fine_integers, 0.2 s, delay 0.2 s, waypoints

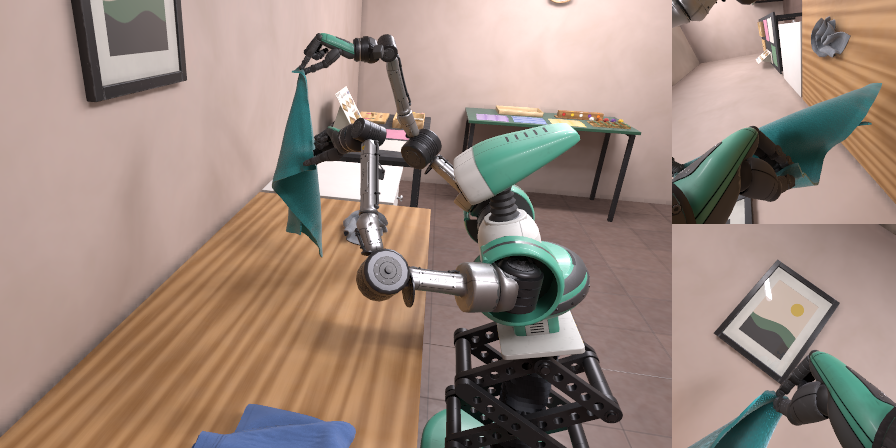R 653 -103 1413, 72 16 -67, 65 14 74, 0, tips 14 37 125, 17 51 126, 7 45 63, -10 43 56, -22 41 51. L 608 0 1189, 87 1 -49, -1 100 0, 0, tips 14 -36 125, 24 -51 126, 3 -50 127, -10 -43 56, -22 -42 51. Base. Camera 298 1209 1540, 18 -90 -39, -98 -21 3
65297,-10264,141289,15537,19368,8637,0,1421,3743,12473,1664,5111,12554,657,4507,6263,-971,4308,5585,-2169,4144,5088,60848,1,118932,-53,20870,56,0,1390,-3565,12529,2388,-5111,12599,348,-4967,12651,-969,-4278,5590,-2185,-4178,5101,0,0,0

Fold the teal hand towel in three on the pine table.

65534,-10418,140689,15536,19367,8631,0,1655,5724,11763,2013,3108,11654,659,4510,6255,-981,4332,5568,-2111,4082,5153,61208,3143,120932,-90,20958,105,0,1701,-5809,11738,2111,-3906,12099,497,-3902,12118,-978,-4300,5574,-2147,-4155,5131,-7,57,0
